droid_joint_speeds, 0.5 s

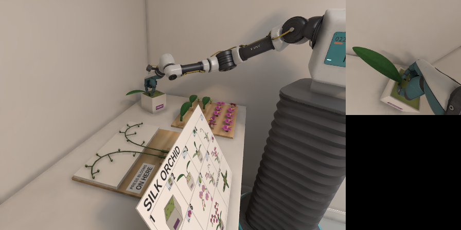R joints 8 60 66 22 -66 76, 363 -761 923, 9 -4 -99, 7 -100 5, 14, tips 15 27 124, 15 67 125, 7 44 71, -10 41 62, -22 40 57. Torso joints 389. Base. Camera 957 141 1333, -58 -67 -46, -76 65 2

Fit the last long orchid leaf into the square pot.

[-0.61, 0.43, 0.75, 0.34, -0.18, 0.36, 0.86, 0.000, 0.000, 0.000, 0.000, 0.000, 0.000, -0.002, 0.000, 0.005, 0.000, 0.000, 0.005, 0.000, 0.000, 0.002, 0.000, 0.000, 0.000, 0.000]
